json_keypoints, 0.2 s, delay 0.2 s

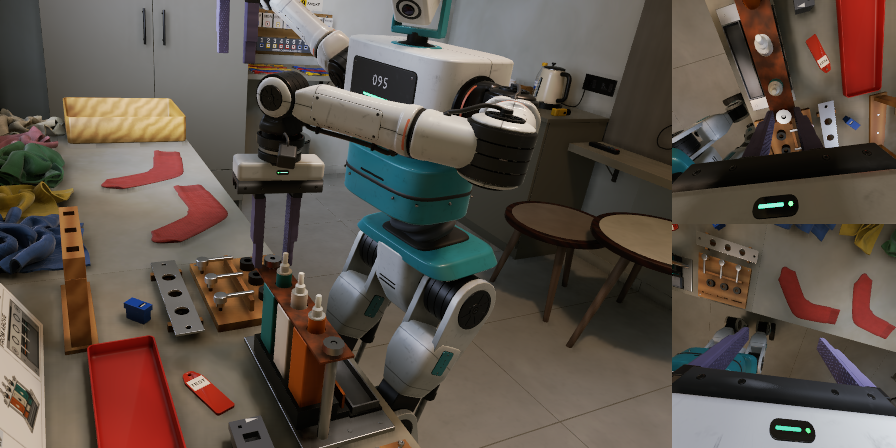R 330 -282 1194, 0 0 -100, 0 -100 0, 128. L 461 182 946, 0 0 -100, 97 -23 0, 37. Base. Camera 845 884 1362, -53 -75 -40, -84 54 10
{"right": {"points": [330.0, -282.5, 1313.8, 330.0, -208.5, 1193.8, 330.0, -356.5, 1193.8]}, "left": {"points": [460.7, 182.6, 1066.1, 488.6, 175.6, 946.2, 433.3, 189.0, 946.0]}, "base": [0.0, 0.0, 0.000]}

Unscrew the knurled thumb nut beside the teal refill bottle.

{"right": {"points": [330.2, -282.7, 1313.8, 330.2, -208.7, 1193.8, 330.2, -356.7, 1193.8]}, "left": {"points": [460.0, 182.1, 1065.8, 472.6, 156.6, 945.8, 448.8, 208.4, 945.8]}}
